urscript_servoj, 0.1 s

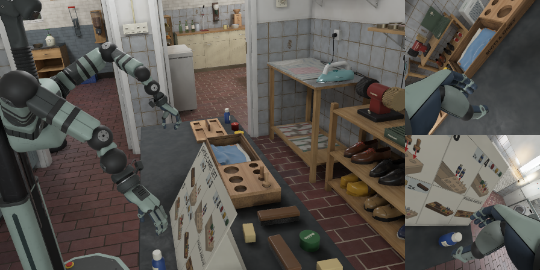R joints 157 50 -18 104 28 11 -15, 440 -549 167, 0 0 -100, 71 -70 0, 66, tips 12 0 104, 18 78 106, 3 78 105, -11 79 102. L joints 120 21 50 94 51 -2 -20, 555 129 182, -21 1 -98, -98 4 21, 36, tips 13 -15 105, 18 -63 105, 4 -64 105, -11 -64 102. Torso joints 768. Base. Camera 484 -1305 728, 14 91 -39, 98 -18 -8
servoj([2.7350, 0.8792, -0.3069, 1.8204, 0.4843, 0.1879, -0.2639]) # right
rq_move(48) # right
set_thumb([0.012, 0.000, 0.104]) # right
set_index([0.018, 0.078, 0.106]) # right
set_middle([0.003, 0.078, 0.105]) # right
set_ring([-0.011, 0.079, 0.102]) # right
servoj([2.0948, 0.3745, 0.8765, 1.6396, 0.8896, -0.0418, -0.3546]) # left
rq_move(141) # left
set_thumb([0.013, -0.015, 0.105]) # left
set_index([0.018, -0.063, 0.105]) # left
set_middle([0.004, -0.064, 0.105]) # left
set_ring([-0.011, -0.064, 0.102]) # left
set_torso([0.768])
set_base([0.000, 0.000, 0.0000])

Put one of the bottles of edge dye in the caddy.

servoj([2.7084, 0.9229, -0.3082, 1.7558, 0.4606, 0.1750, -0.3164]) # right
set_thumb([0.012, 0.001, 0.104]) # right
set_ring([-0.011, 0.078, 0.102]) # right
rq_move(140) # left
